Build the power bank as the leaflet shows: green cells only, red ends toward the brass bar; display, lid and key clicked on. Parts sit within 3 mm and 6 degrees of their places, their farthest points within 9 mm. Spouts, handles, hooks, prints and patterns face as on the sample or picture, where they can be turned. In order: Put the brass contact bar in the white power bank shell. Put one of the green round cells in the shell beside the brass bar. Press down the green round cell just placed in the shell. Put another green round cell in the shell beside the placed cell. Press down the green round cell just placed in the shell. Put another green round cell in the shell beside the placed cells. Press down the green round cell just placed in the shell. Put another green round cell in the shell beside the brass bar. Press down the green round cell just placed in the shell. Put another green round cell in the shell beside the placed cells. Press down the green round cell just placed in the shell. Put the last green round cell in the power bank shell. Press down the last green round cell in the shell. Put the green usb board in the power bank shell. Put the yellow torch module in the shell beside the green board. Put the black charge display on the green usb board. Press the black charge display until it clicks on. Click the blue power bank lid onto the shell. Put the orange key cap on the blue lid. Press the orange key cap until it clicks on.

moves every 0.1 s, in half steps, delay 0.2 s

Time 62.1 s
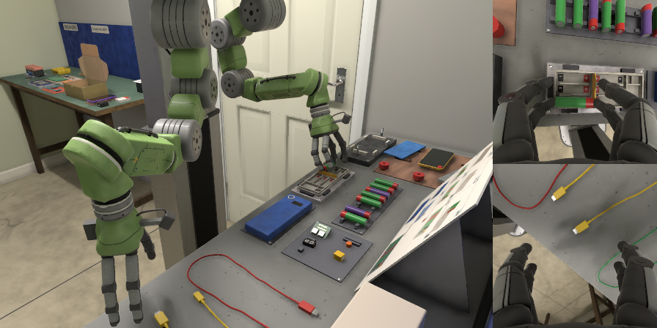C526 R451615366504600500510499400126t518426647i518574647m482574647r482426647e462577438 L567623498522591464436486424072t518544646i518456646m482461646r482539646e494575569

Lr500502500
Lm500498500r500502500
Lm500496500r500504500
hold
L502496501m500496500r500503500
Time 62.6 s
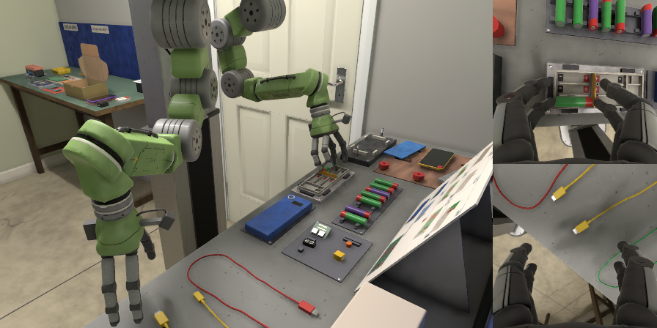C526 R451615366504600500510499400126t518426647i518574647m482574647r482426647e462577438 L567623498522591464436486424074t518545646i518455646m482459646r482541646e494575569

L502486501
L500480500
L494478498503500499500
L487484489506500496500
L479494476509500493500
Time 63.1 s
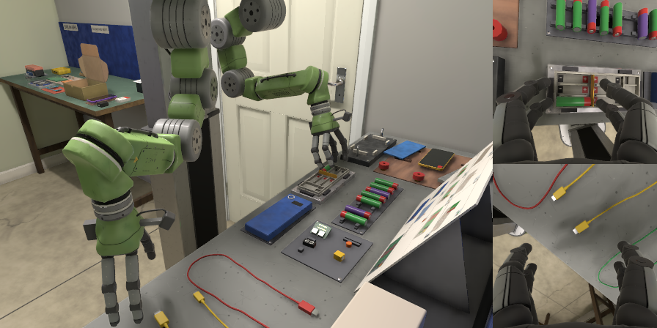C526 R451615366504600500510499400126t518426647i518574647m482574647r482426647e462577438 L567620497522591465436486424074t518545646i518455646m482455646r482544646e494574569

L471502467511500491500
L470506464510500491500
L476508473507500492500
L486514487506500496500
L493518495
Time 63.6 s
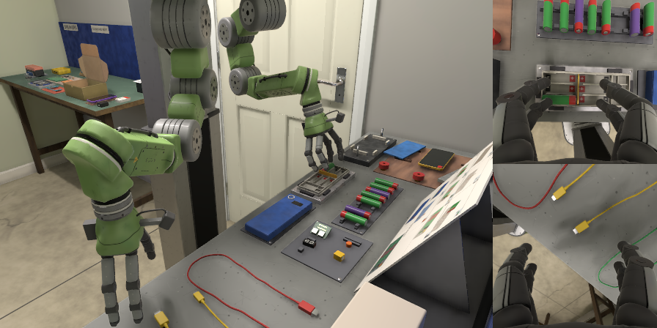C526 R451615367504600500510499400126t518426647i518574647m482574647r482426647e462577438 L560620490529592473435498424074t518545646i518455646m482455646r482544646e503574572

L497518501
L496516505m500500501
L498516506
Lm500502502
hold
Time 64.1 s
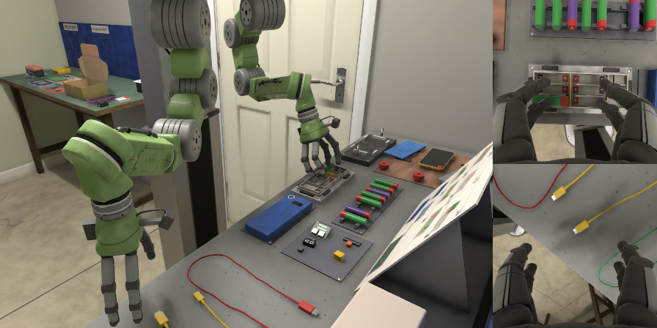C526 R451615367504600500510499400126t518426647i518574647m482574647r482426647e462577438 L559622488532591475435501424074t518545646i518455646m482454645r482544646e505575572

hold
L501504504m500502503r500501501
L501492503497502503500e496504501
L505484498497506503500m500502502e496508494
L508480490497512503500e499512485
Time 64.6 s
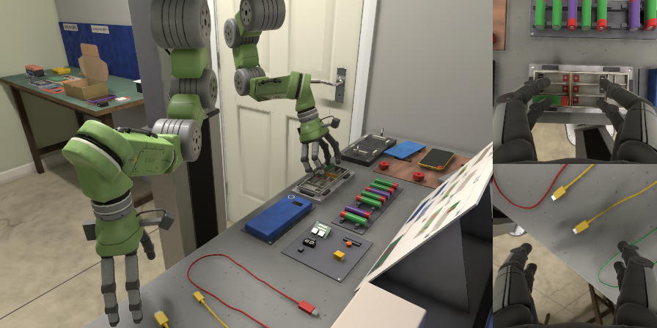C526 R451615366504600500510499400126t518426647i518574647m482574647r482426647e462577438 L559621489531592475435502424074t518545646i518455646m482455647r482545647e505575572

L511486481497522501500m500500499
L516494472498532499500
L520498467500536500500
L520500467500538500500m500499499
L520500467500540500500
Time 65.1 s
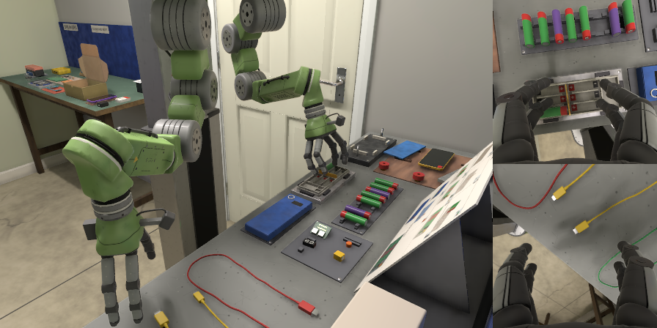C526 R451615367504600500510499400126t518426647i518574647m482574647r482426647e462577438 L562619482524592468419500441074t518545646i518455646m482456647r482545647e506578565

L519500469500540500500
L517500470497538501500
L517500470497538501500
L517500468500538500500
L519500469500538500500
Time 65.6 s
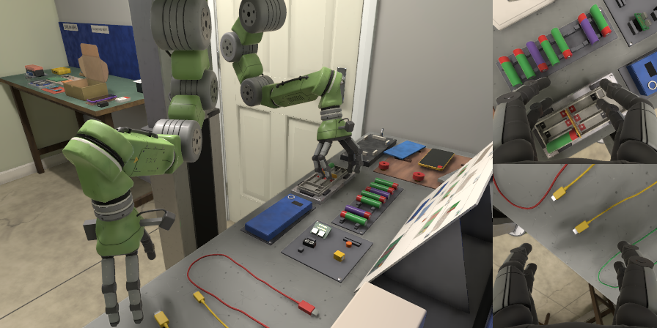C526 R451615366504600500510499400126t518426647i518574647m482574647r482426647e462577438 L567619473510592462403500474074t518545646i518455646m482455646r482545647e513580554

L519500470500538500500
L519500470500538500500
L517500470500538500500
L517500470498540499500
L519498470498540499500
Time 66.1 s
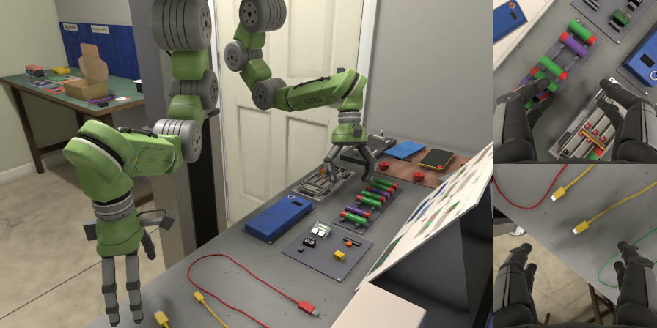C526 R451615366504600500510499400126t518426647i518574647m482574647r482426647e462577438 L572619463496592461401500510074t518545646i518455646m482455646r482545647e523579543

L519498470500538500500
L518500472500538500500
L518500472498538499500
L518498472498538499500
L515498474500536500500
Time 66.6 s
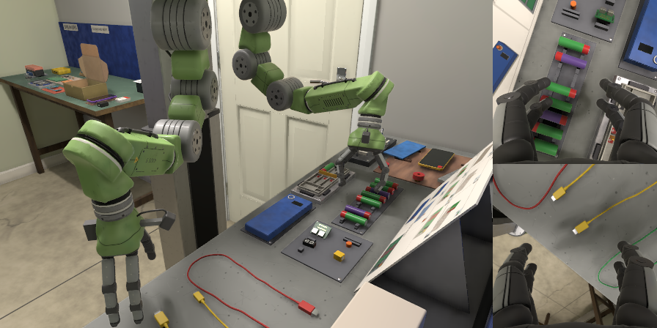C526 R451615366504600500510499400126t518426647i518574647m482574647r482426647e462577438 L577620455481592465411500546074t518545646i518455646m482455646r482545647e535576531

L511498481500528500500
L508498488500518500500
L504498495
L500498500498502499500
hold
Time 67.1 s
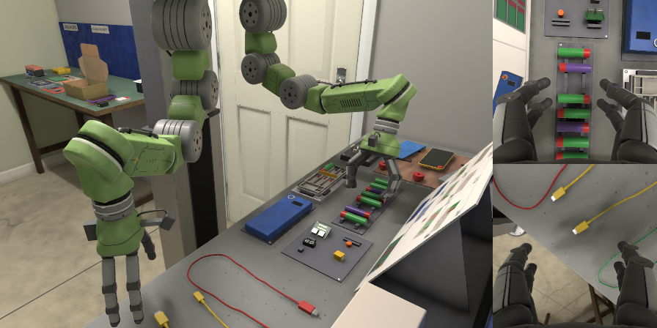C526 R451615366504600500510500400126t518426647i518574647m482574647r482426647e462577438 L580619450474592470424499565074t518545646i518455646m482455646r482545647e543573523

hold
hold
L499514502e500494500
L499528502
L499532504501500498500
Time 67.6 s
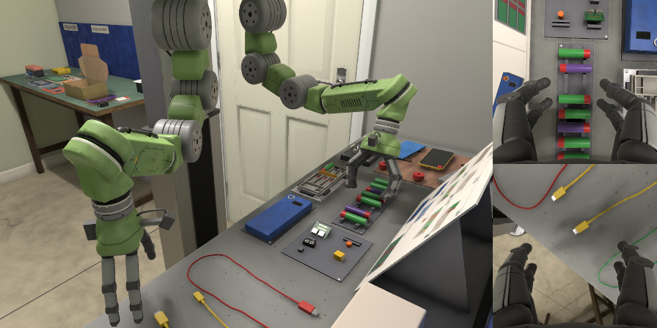C526 R451615366504600500510500400126t518426647i518574647m482574647r482426647e462577438 L580621450474592470424500565074t518545646i518455646m482455646r482545647e542572523

L498528506
L499516504
L499504502500500500500
hold
hold
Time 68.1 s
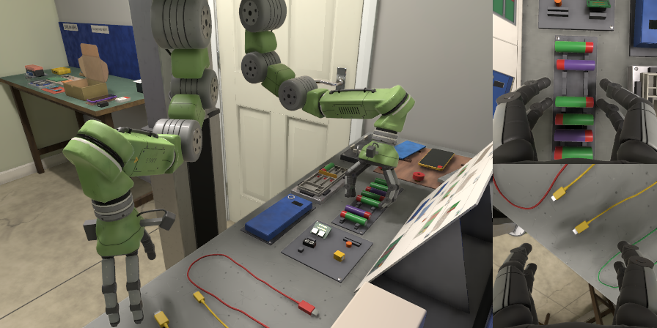C526 R451615366504600500510499400126t518426647i518574647m482574647r482426647e462577439 L580627450474592470424500565074t518545646i518455646m482455646r482545647e542574524

hold
hold
L499498504
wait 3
Lt500495500i500505500m500505500r500495499
hold
Lt500495500i500505500m500505500r500495500
Lt500499500i500501500m500501500r500499500
Lt500495500i500507500m500507500r500493500
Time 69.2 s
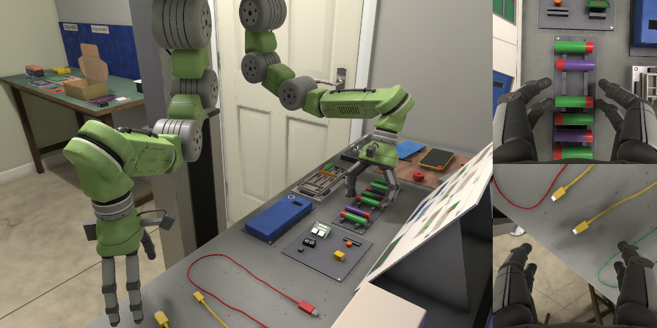C526 R451615366504600500510500400126t518426647i518574647m482574647r482426647e462577438 L579626450474592471424500565066t518541646i518459646m482459646r482541646e542574524

Lt500498500i500502500m500502500r500498500
Lt500497500i500504500m500504500r500496500
Lt500500501i500500501m500502500r500498500
L499494504t500500501
L499484504t500501500
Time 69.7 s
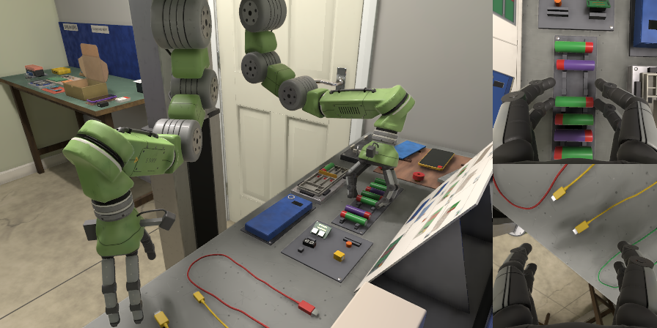C526 R451615366504600500510500400126t518426647i518574647m482574647r482426647e462577439 L579626450474592471424500565058t518537647i518463646m482461647r482539646e542574524

L499470504m500503500r500497500
L498456506500496500500t500500499i500500499
L495460513499488502500m500504500r500496500
L495474521499478502500
L494488530499470504500r500496500
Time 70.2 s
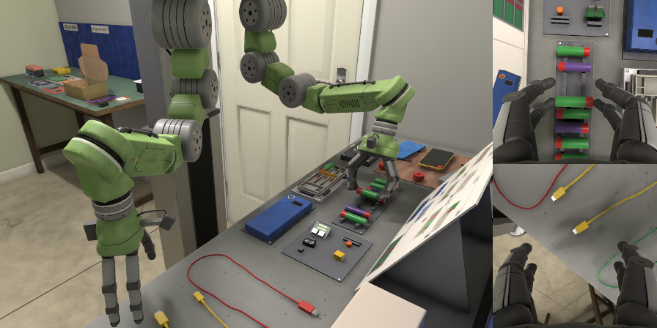C526 R451615366504600500510500400126t518426647i518574647m482574647r482426647e462577439 L579619451475592469421500562059t518538646i518463647m482461647r482539647e541572525

L492496535501466504500m500505499
L491500537501464504500m500505500r500495500
L492500535499464504500
L492500535499464504500m500505500
L492500535501464504500
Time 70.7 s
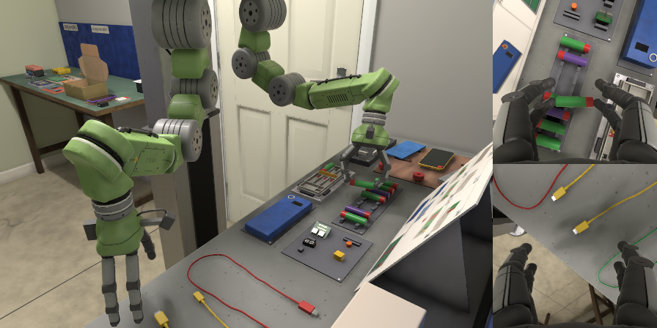C526 R451615366504600500510500400126t518426647i518574647m482574647r482426647e462577438 L577617459483591462406497534059t518538646i518463646m482461647r482539647e532574535

L491500537501464503500m500506499r500494499
L491500537499464502500
L491500537499464504500
L491498537501464504500m500506499
L491500537501464504500m500507499r500494499
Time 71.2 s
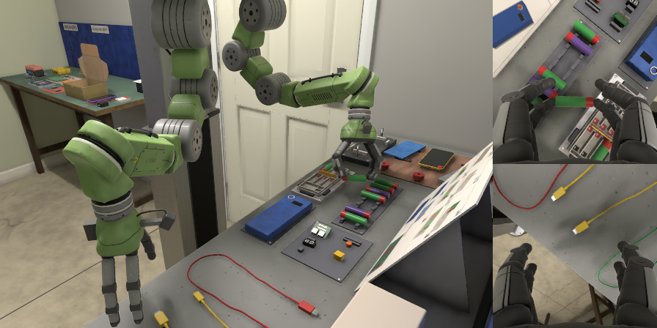C526 R451615366504600500510500400126t518426647i518574647m482574647r482426647e462577438 L575618469494591458400494500059t518538646i518463646m482461647r482539647e522575545

L491500537499464502500r500493499
L493500538499464502500e464504530
L491500539501464504500m500507499e467502529
L491500539501466504500e467502529
Re500498500 L491500539499466504500e467506527
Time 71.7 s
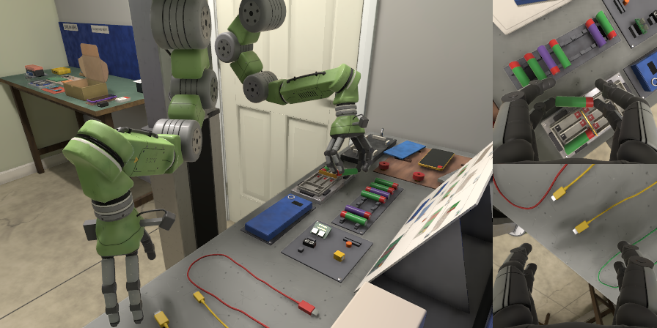C526 R451615366504600500510500400126t518426647i518574647m482574647r482426647e462577438 L574618479506591458406491466059t518538646i518462646m482461647r482539647e512575554

L491502539499464504500m500508499r500492499
L491500539501464503500
L491500537501464503500
L491500537501464504500
L493500533499470504500r500491499
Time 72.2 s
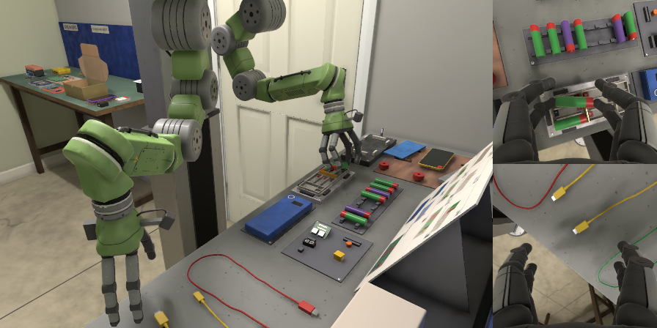C526 R451615366504600500510499400126t518426647i518574647m482574647r482426647e462577438 L571618489517591462423488437059t518538646i518462646m482462647r482539647e503575561

L495500526499478502500
L497502516500488500500m500509499
L497502508502496501500
hold
L502498501500500500500
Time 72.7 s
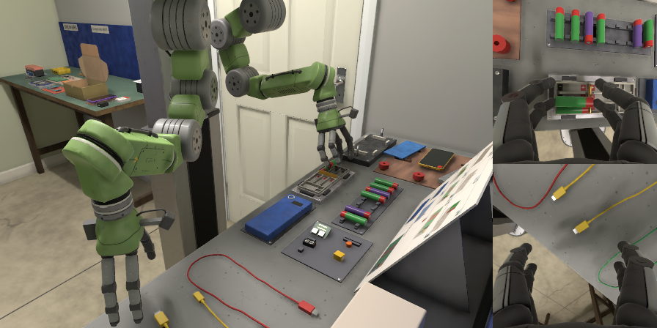C526 R451615367504600500510499400126t518426647i518574647m482574647r482426647e462577438 L570618494522591465436487425059t518538646i518462646m482462647r482538647e498573565

Lr500490499
Lm500510499
hold
L499506502e497490501
L502516501
L504522501r500490499
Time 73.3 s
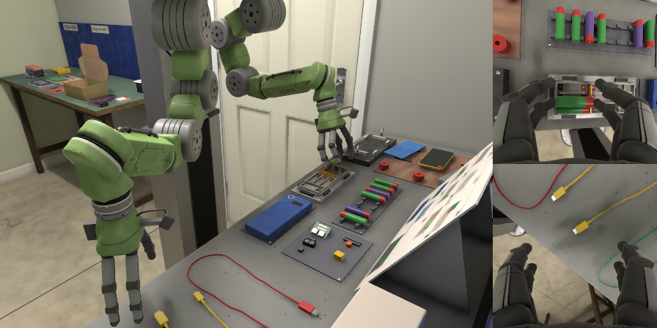C526 R451615366504600500510499400126t518426647i518574647m482574647r482426647e462577438 L571618494522591465436487425059t518538646i518462646m482462647r482538647e498572565

L503522503
L501516503m500511499r500489499
L499508502
hold
hold
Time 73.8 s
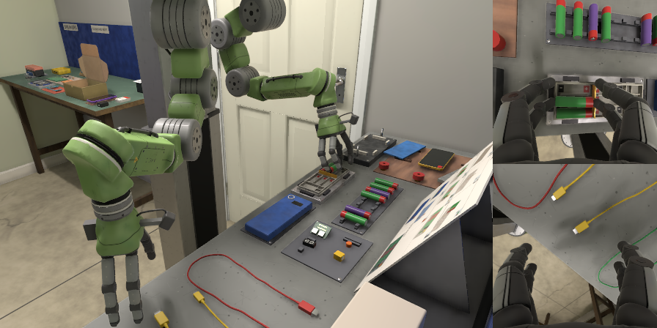C526 R451615366504600500510500400126t518426647i518574647m482574647r482426647e462577439 L571623494522591465436487425059t518538646i518462646m482462647r482538647e498573565

hold
Lt500506500i500494500m500505499r500495499
Lt500507501i500492501m500502500r500498500
Lt500507500i500493500m500501500r500499500
Lt500503500m500499500r500501500
Lr500501500
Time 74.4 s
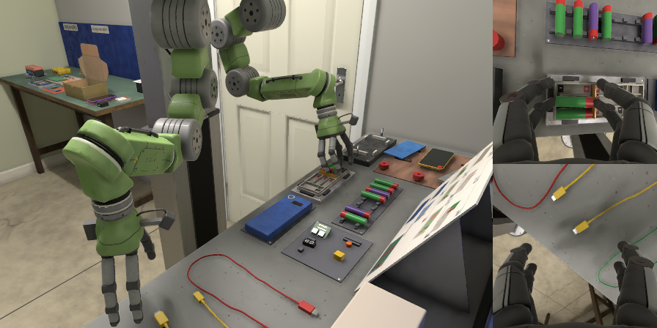C526 R451615366504600500510499400126t518426647i518574647m482574647r482426647e462577439 L571623494522591465436487425070t518543647i518457647m482461647r482539647e498573565

Lm500498500r500502500
Lm500497500r500502500
Lm500496500r500504500
L499494502m500496500r500504500
L499484502
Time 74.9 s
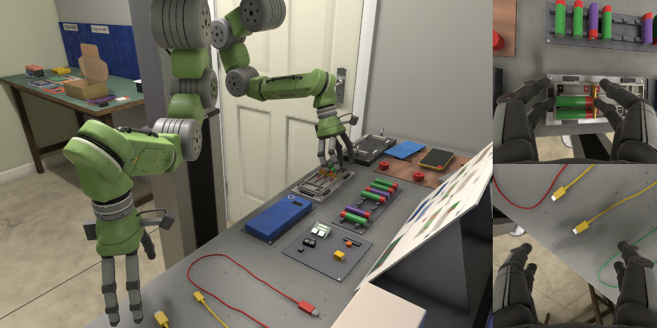C526 R451615366504600500510499400126t518426647i518574647m482574647r482426647e462577439 L571623494522591465436487425074t518545646i518455646m482459647r482541647e498573565

L498478499r500502500e503502499
L496478494501500498500e506506500
Re500498500 L488486485506500496500e513512505
L478498473509500493500
L471504467510500491500
